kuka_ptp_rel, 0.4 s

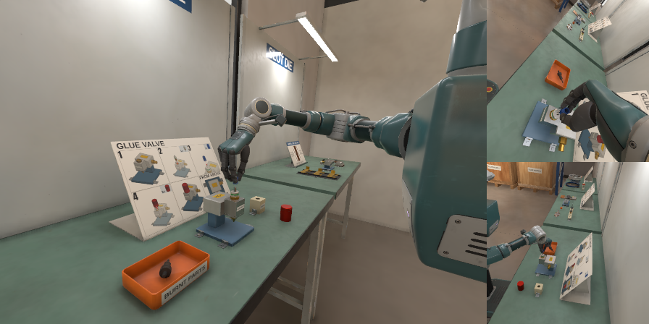R joints 93 56 -85 104 114 -65 -35, 497 -105 180, 0 0 -100, 17 99 0, 6, tips 15 34 124, 23 55 126, 6 55 125, -10 43 56, -22 42 51. Torso joints 644. Base. Camera 157 412 339, 51 -84 -18, -85 -53 5

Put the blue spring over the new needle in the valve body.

PTP_REL {A1 -0.65, A2 -0.04, A3 -0.18, A4 0.10, A5 -0.47, A6 0.60, A7 -0.15}
GRIP(0.0)
